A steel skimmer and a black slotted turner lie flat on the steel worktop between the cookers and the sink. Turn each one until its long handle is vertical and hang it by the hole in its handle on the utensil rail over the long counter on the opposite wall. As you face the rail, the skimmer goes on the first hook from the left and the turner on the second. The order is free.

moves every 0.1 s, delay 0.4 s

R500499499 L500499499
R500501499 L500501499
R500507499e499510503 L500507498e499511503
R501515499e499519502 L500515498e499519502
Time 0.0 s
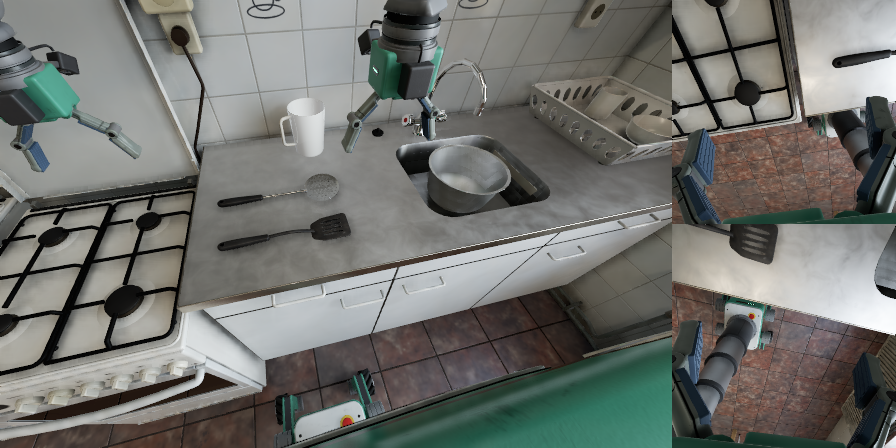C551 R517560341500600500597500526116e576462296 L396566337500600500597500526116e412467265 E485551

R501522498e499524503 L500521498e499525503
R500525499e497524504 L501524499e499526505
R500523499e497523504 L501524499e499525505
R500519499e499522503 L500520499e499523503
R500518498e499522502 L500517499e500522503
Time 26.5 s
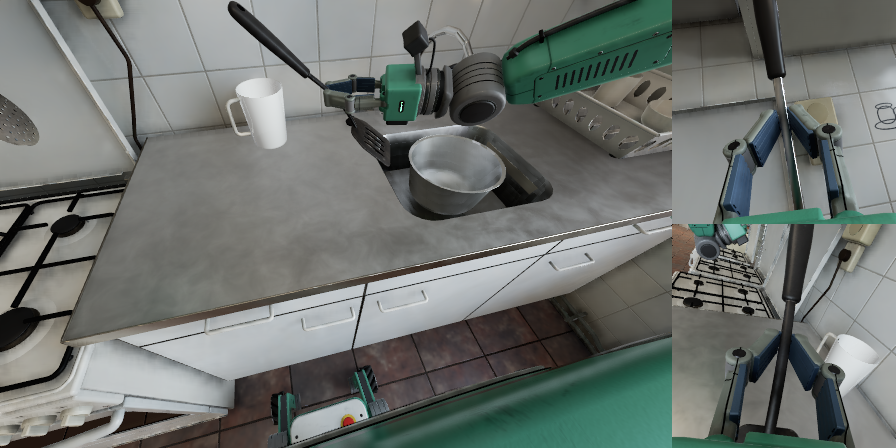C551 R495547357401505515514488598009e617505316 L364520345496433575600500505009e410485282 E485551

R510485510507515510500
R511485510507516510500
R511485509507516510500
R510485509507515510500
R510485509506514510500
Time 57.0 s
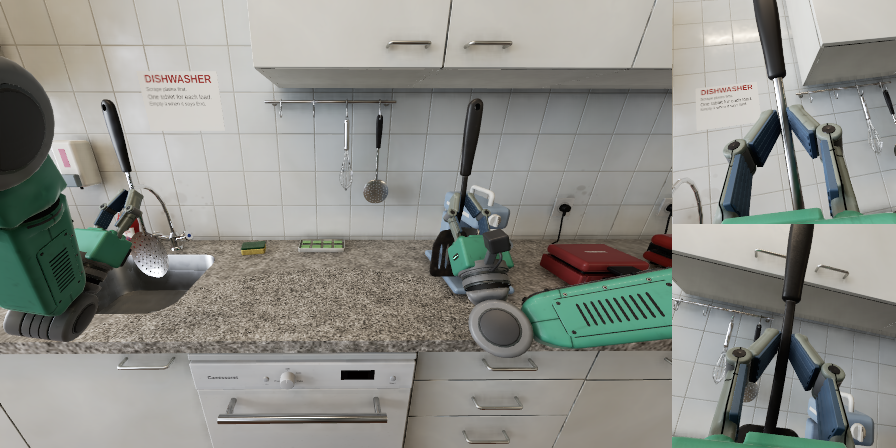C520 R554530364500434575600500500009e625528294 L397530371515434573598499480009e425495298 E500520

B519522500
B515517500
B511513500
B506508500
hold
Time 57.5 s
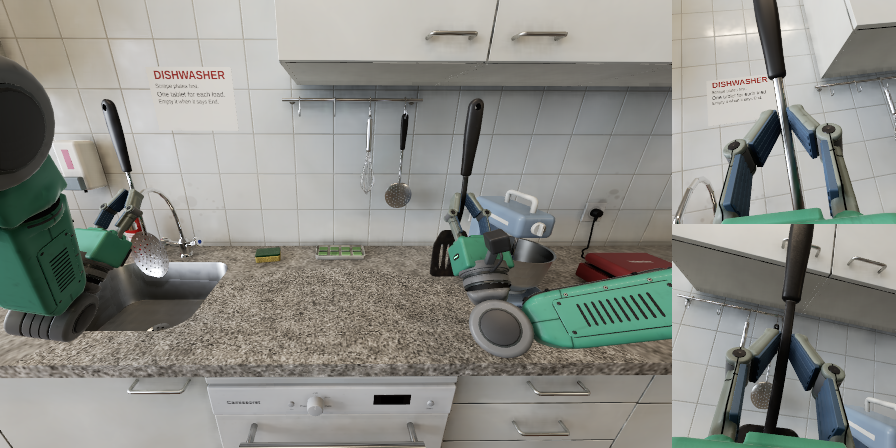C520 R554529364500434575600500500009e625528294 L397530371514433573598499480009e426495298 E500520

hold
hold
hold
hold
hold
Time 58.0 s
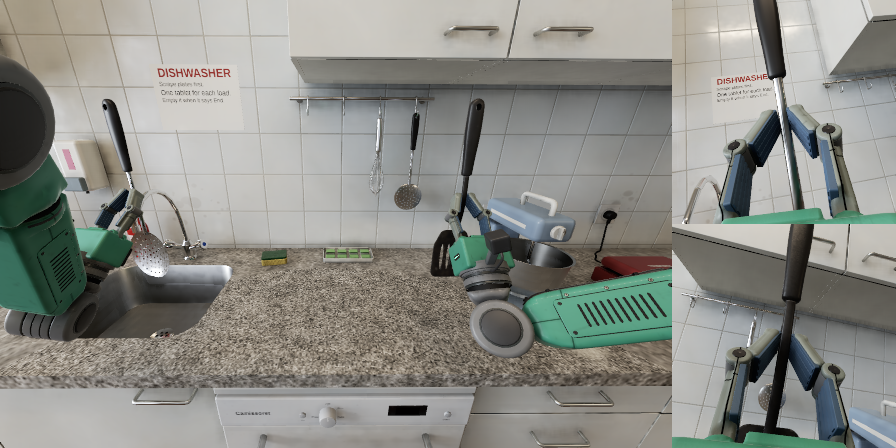C520 R554529364500434575600500500009e626528293 L397530371514433573598499480009e427495298 E500520

hold
hold
hold
B501500500
B507501500
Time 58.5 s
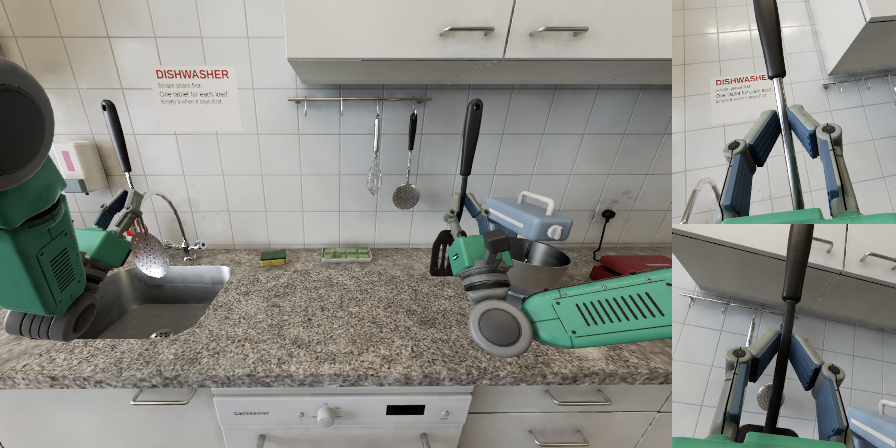C520 R553529364500434575600500500009e624528294 L397529371515433573598500480009e425495298 E500520

B519502500
B533504501
B545506501
B553507501
B559508502
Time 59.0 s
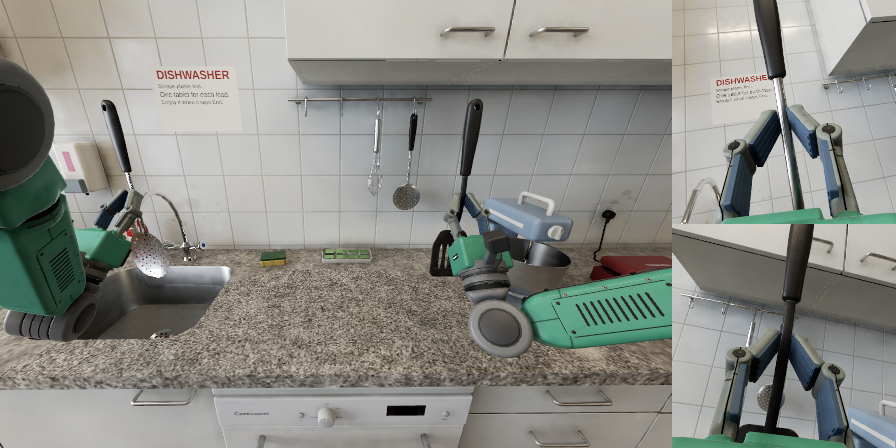C520 R553529364500433575600500500009e624528295 L397529371515433573598500480009e425495299 E500520

B560508502
B558508501
B553507501
B545505501
B533504501
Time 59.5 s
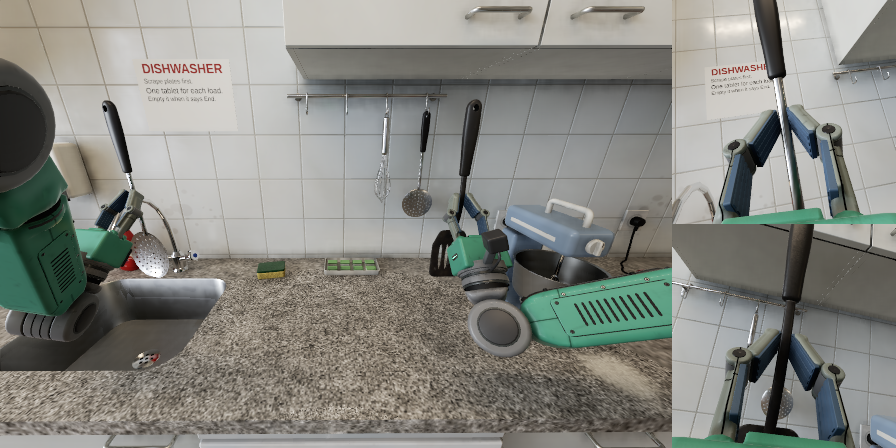C520 R553530364500434575600500500009e624528294 L397530371515433573598500480009e424495299 E500520

B520503501
hold
hold
hold
hold
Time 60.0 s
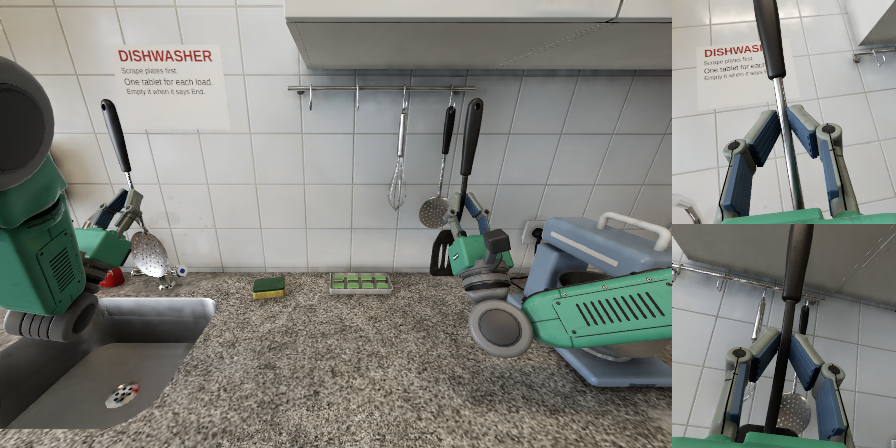C520 R553530364500434575600500500009e624528294 L397530370514434573598499480009e425495299 E500520

hold
hold
hold
hold
Le488498499
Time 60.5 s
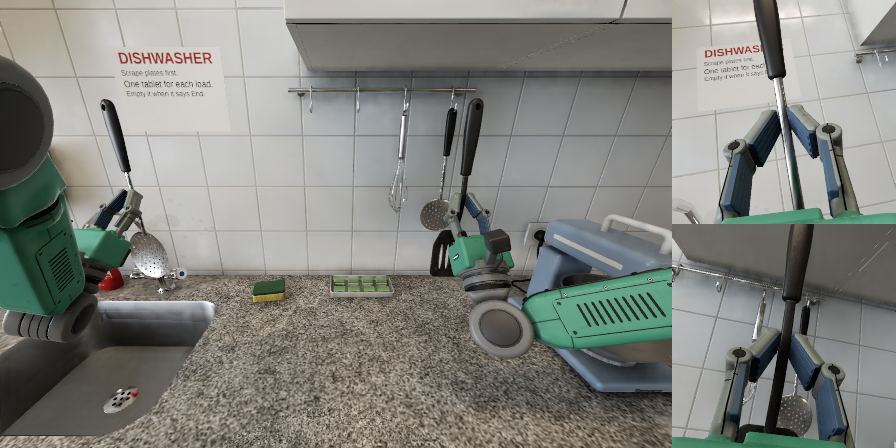C520 R553529364500433575600500500009e624528294 L397529371515433573598500480009e425495299 E500520

Le471493494
Le462492491
Le459494489
Le457497488
Le457500488
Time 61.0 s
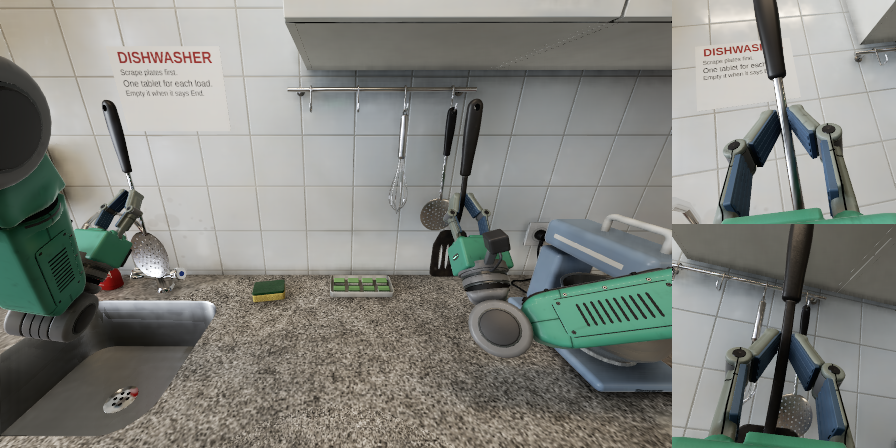C520 R553530364500434575600500500009e624528294 L397530371514433573598500480009e423495298 E500520

Le457503488
Le457507487
Le457510486
L500499499e457514486
Le458517486
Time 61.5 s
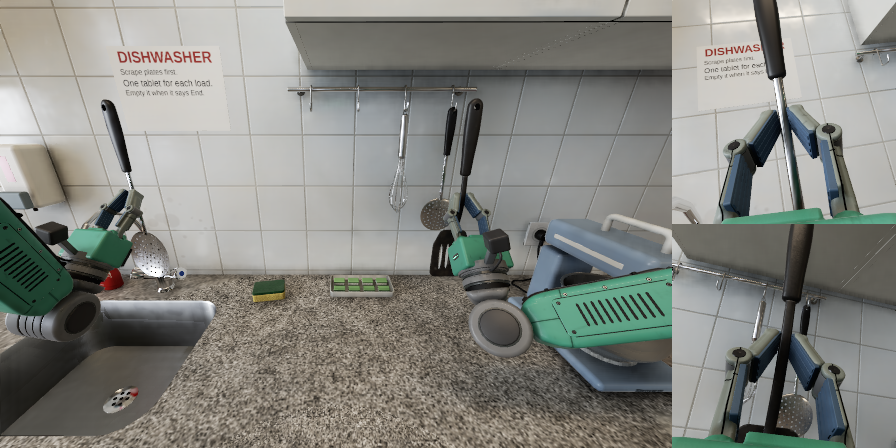C520 R553529364500434575600500500009e624528294 L397529371514433573598499480009e401491291 E500520

Le459520486
Le461523485
Le463527486
Le466529486
Le469531487
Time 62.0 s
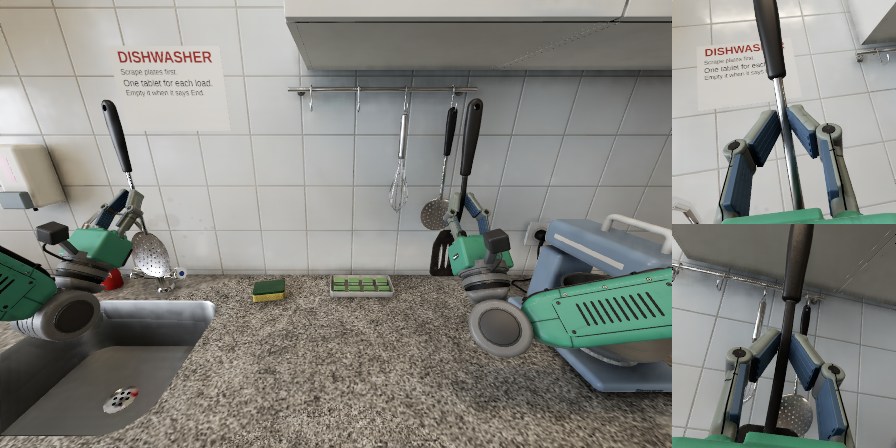C520 R553529364500434575600500500009e624528294 L397529371514433573598499480009e378496283 E500520

Le472533488
Le475533488
Le479534490
Le483534492
R500498500 L503498498499500500500e488526494
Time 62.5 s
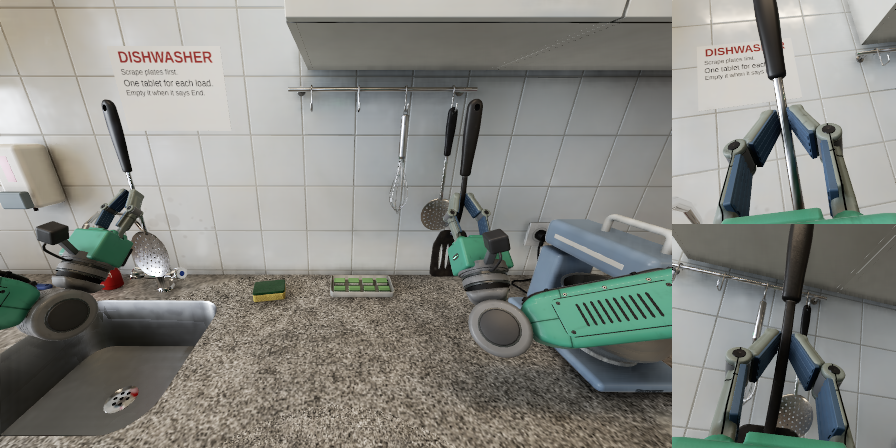C520 R553529364500434575600500500009e625528294 L397530371514433573598499480009e358510274 E500520

R497497504499500500500 L507496499498500501500e496510498
R493495508497499500500 L514494500495500501500e502497502
R489493514496499500500 L523491502492499501500e505490504
R483491521495499500500 L532488503489498501500
R476489528493498500500 L540486504485497501500
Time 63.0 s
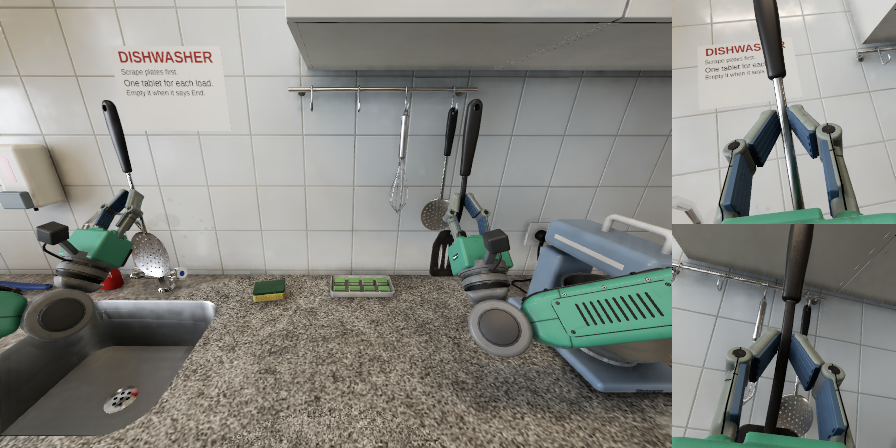C520 R553529364500434575600500500009e625528294 L397530371514434573598499481009e347527268 E500520

R472488532491497500500 L545484505483497502500
R471487533490497500500 L546484504482498502500
R473487530491497499500 L544485503483498502500
R477488525493498499500 L543485503484497502500
R483491519494498500500e484498507 L543485504483497502500
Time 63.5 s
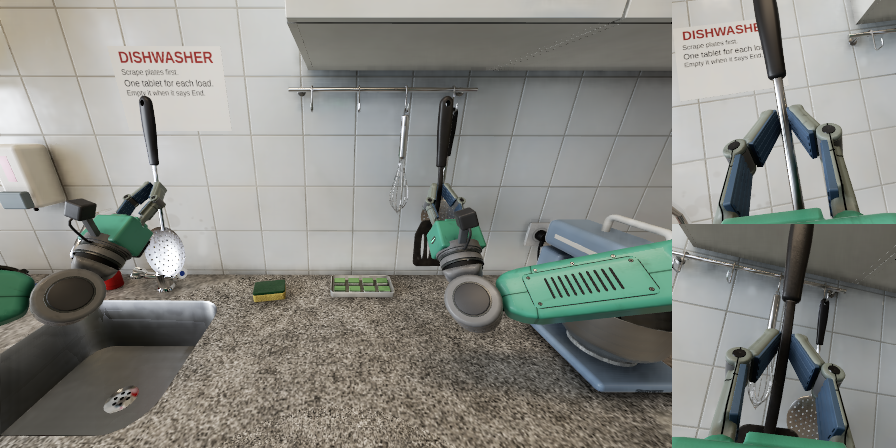C520 R545526375498440580600500502009e617525299 L410525373513448584599498484009e350520269 E500520

R489494513496499500500 L543485504483497502500
R494496507497499500500 L543485503484497502500
L543485503484497502500e543467504
L542485503483497501500e541474505
L542485503483497501500e543477503
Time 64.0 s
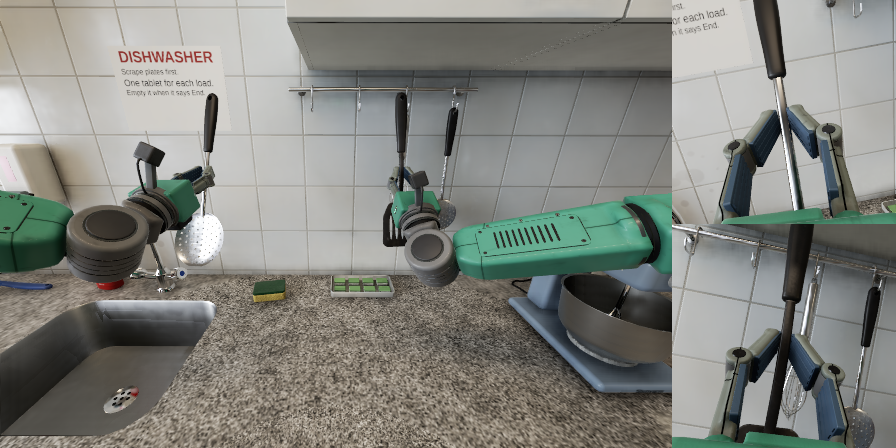C520 R531521390494452588600500507009e605520304 L434518376510478597599497489009e366499274 E500520

L542485504483498502500e548477502
L544485503483498502500e551480502
L543485502483497501500e550486504
L538487501486497501500e542494508
L528490501489498501500e531500509
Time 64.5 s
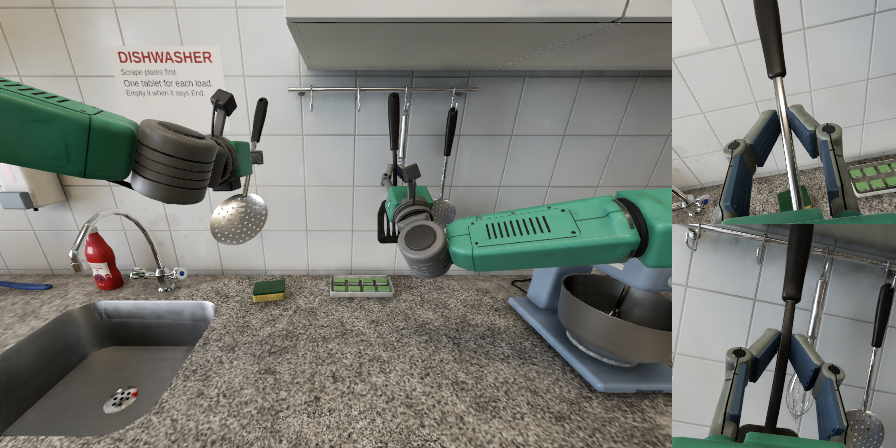C520 R528520392493455589600500508009e603520304 L456511379504509599600498496009e389482275 E500520

R499498499 L517494501493499500500
L508496500496500500500
L502497498
hold
L498498498
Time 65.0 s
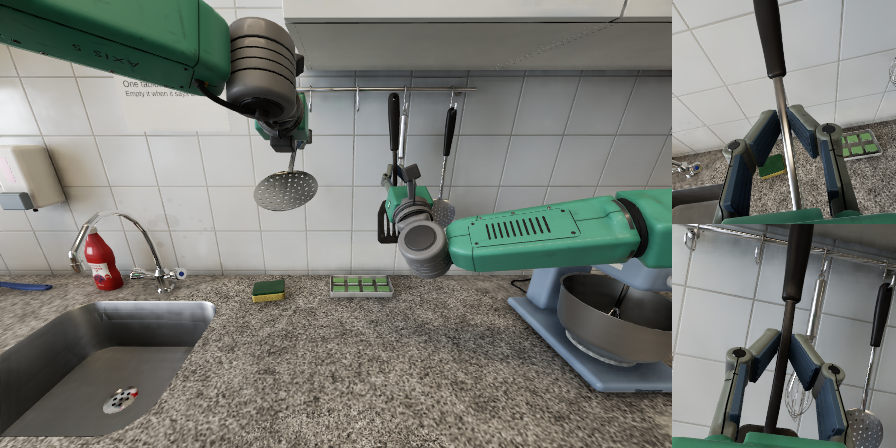C520 R528520392493455589600501508009e603520304 L476505381499535594600500501009e412475277 E500520

hold
L498497500
L498495501
L499491504499500500500
L499486508498499500500
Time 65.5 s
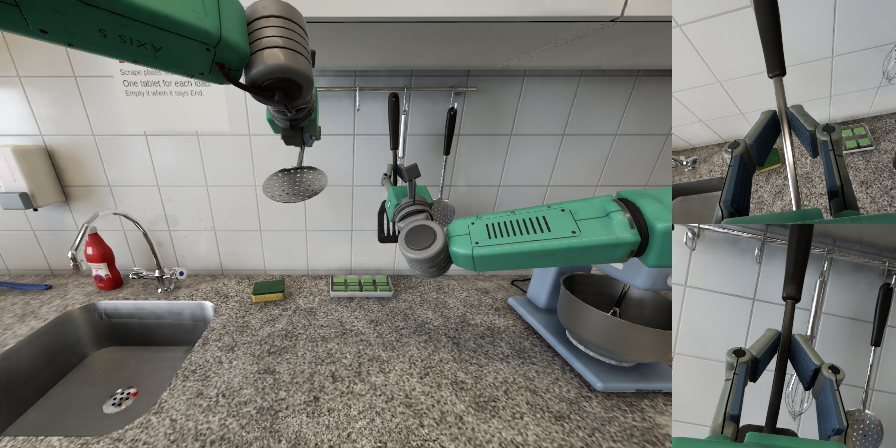C520 R528520392493455589600500508009e603520304 L480504381499540591600501501009e414475278 E500520

L498484511498499499500
L499485512499500499500
L498487512499500500500
L498490512
L499492511
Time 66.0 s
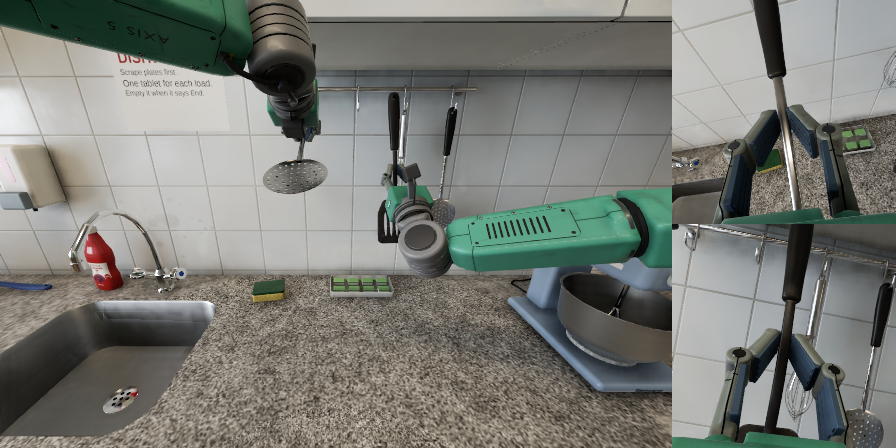C520 R529520392493455589600500508009e603520304 L480500384498542591600501501009e416476279 E500520

L499493508
L499495504
hold
hold
hold
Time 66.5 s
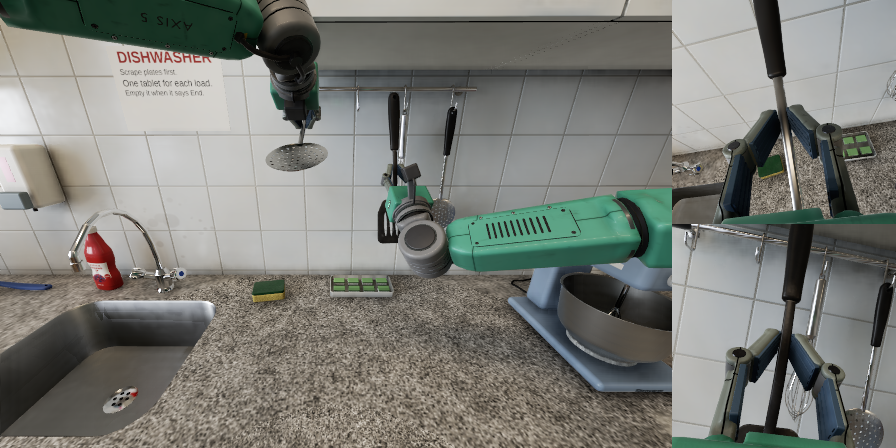C520 R528520392493455589600500508009e603520304 L480495391498544590600501502009e420479283 E500520

hold
L498498498
L496498498
hold
hold
hold
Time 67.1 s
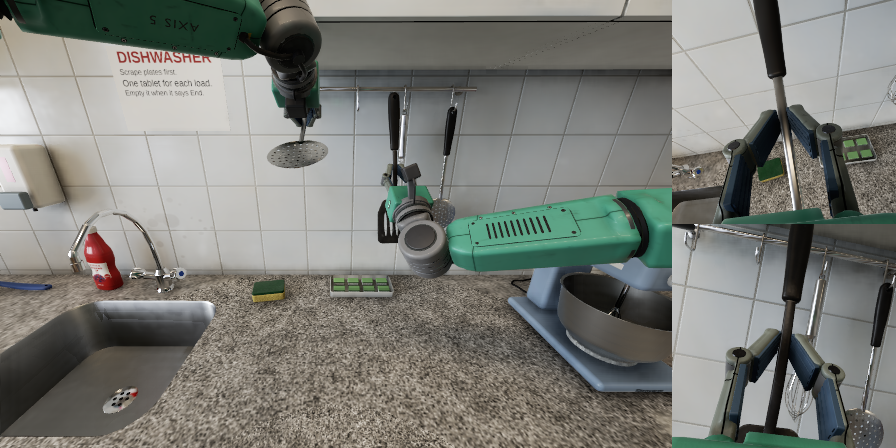C520 R528520392493455589600500508009e603520304 L480494393498544590600501502009e420479284 E500520

hold
L500499498
L501499498
hold
L499500498
L499502498
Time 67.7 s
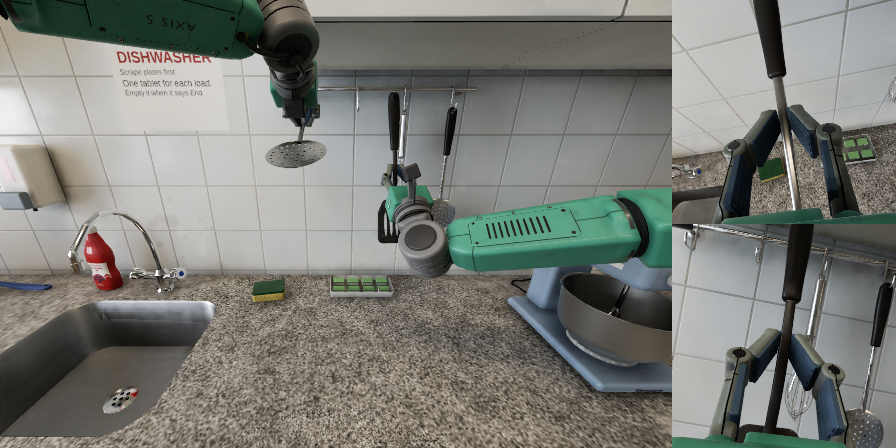C520 R529520392493455589600500508009e603520304 L479494393498544590600501502009e420479284 E500520

L499503498
L499504499
L498505499
L498505500501500500500
L498506500502500500500
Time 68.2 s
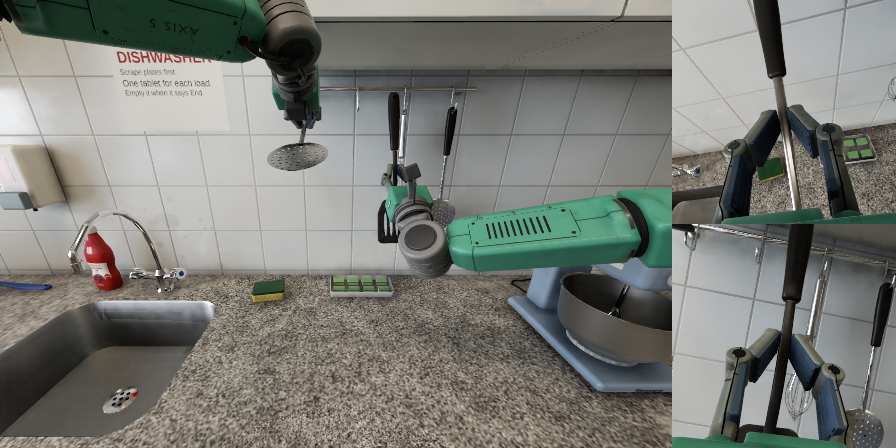C520 R528520392493455589600500508009e603520304 L480495393498544590600501502009e420479284 E500520

L499508500504500500500
L499511501506500500500
L499514502508500500500
L499516504510500500500
L499517507513500500500
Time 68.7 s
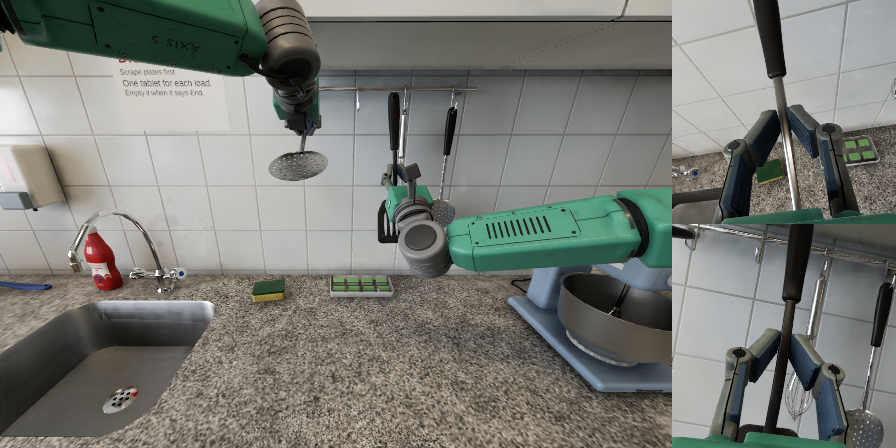C520 R528520392493455589600500508009e603520304 L479499394498542591600501502009e420480284 E500520

L499519510515500500500
L498519513516501500500
L497519515517502500500
L496518516517503499500
L496517517517503499500
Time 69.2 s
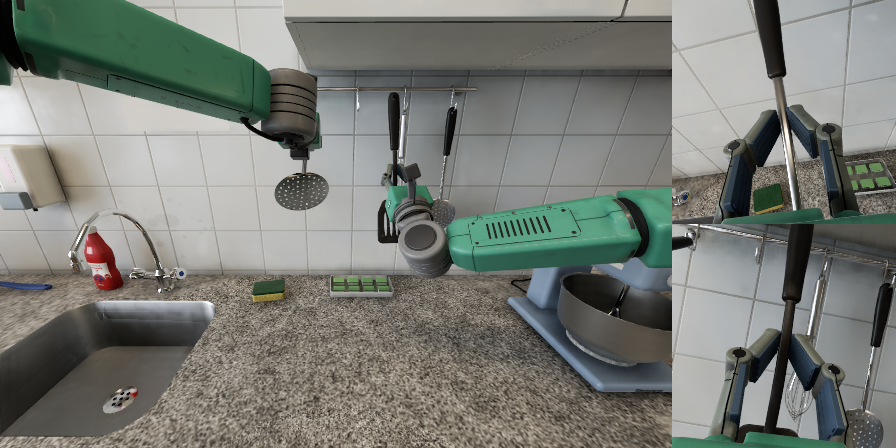C520 R528520392493455589600500508009e603520304 L479508398498523597600500502009e420481285 E500520

L497515518517503499500
L498514519517503500500
L498513520518503499500
L498512521517503499500
L499510522517503499500
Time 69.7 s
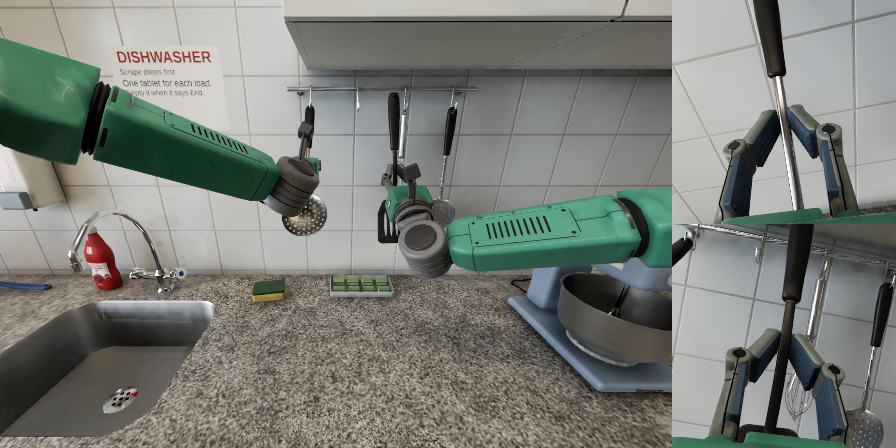C520 R528520392493455589600500508009e603520304 L478519408502491600600499498009e421491295 E500520

L499509522516502499500
L499506518513502499500
L499504514509502499500
L499503512508501499500
L499503511507500499500
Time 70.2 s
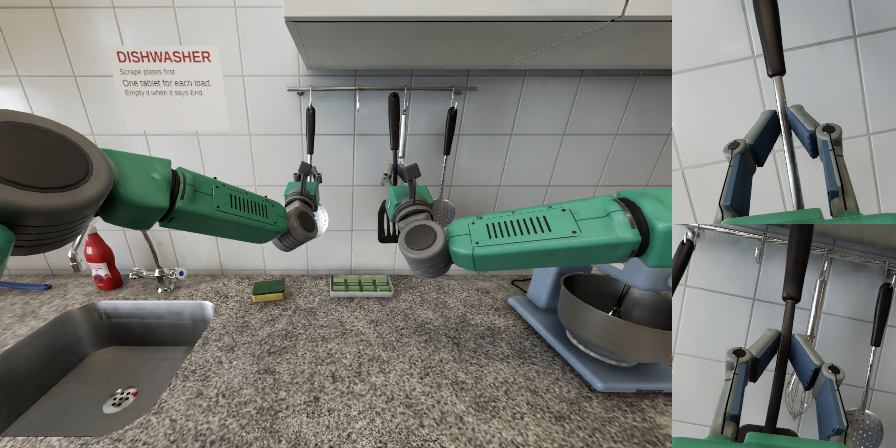C520 R529520392493455589600500508009e603520304 L479525420507458590600499492009e426511307 E500520

L499502506504500499500
L498501501
hold
hold
L497501499499500500540
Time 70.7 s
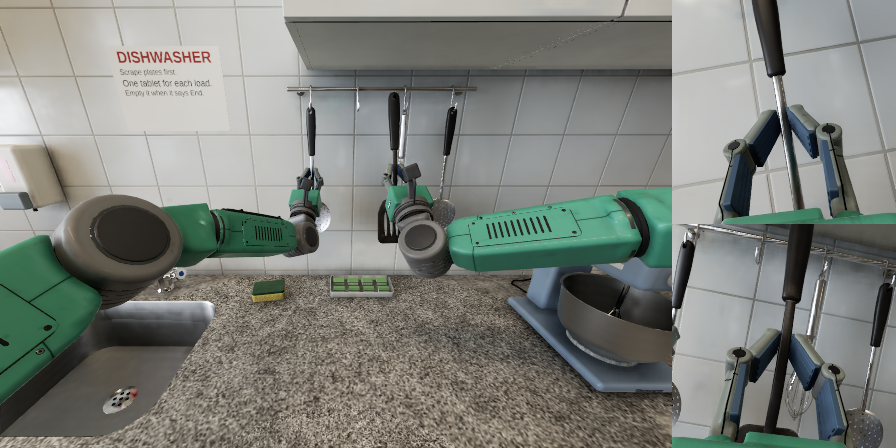C520 R529520392493455589600500508009e603520304 L479527428508442581599499489009e436530313 E500520

hold
hold
L498500498500499500500
hold
hold
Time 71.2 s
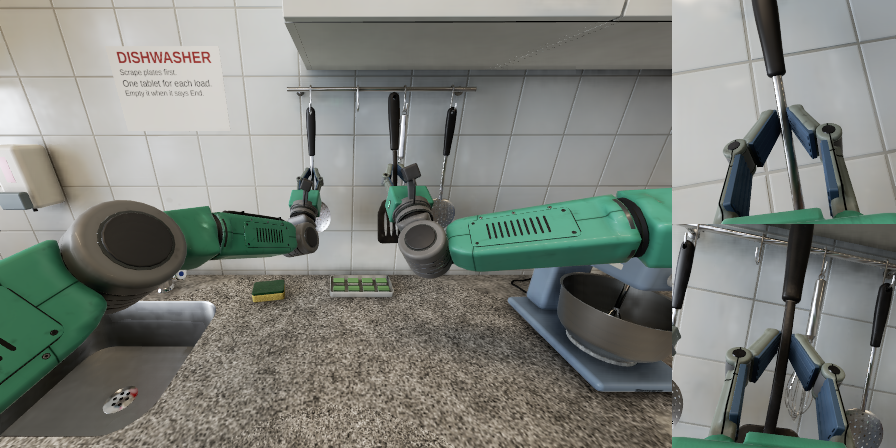C520 R528520392493455589600500508009e603520304 L479527429509441581599499489009e436532313 E500520

hold
hold
hold
L498498493
L498498486
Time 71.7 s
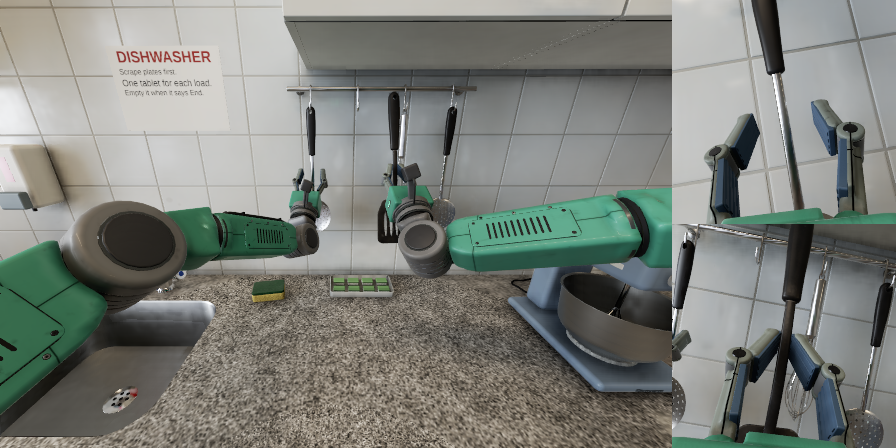C520 R528520392493455589600500508009e603520304 L479528429508442581599499489050e436532313 E500520

L498498476
R498497498499500500500 L497497466e480478496
R495495497496501499500 L494496460499500500500
R492493495492501499500 L488494458498499500500
R489490494488501500500 L479490459496498500500
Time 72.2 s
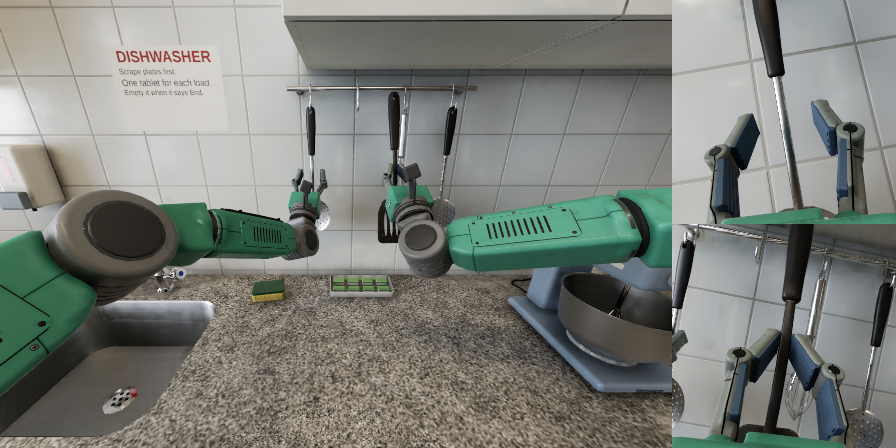C520 R528520392493455589600500508009e603520304 L479528425508442581599500489050e434529312 E500520

R488488493485501500500 L472487461494498501500
R487487492483501499500 L470486465493498501500
R486488492483501499500 L471488471494498501500
R487487493483501499500e490482495 L479491480496499500500
R487487493482501499500e488481494 L486494488497499500500
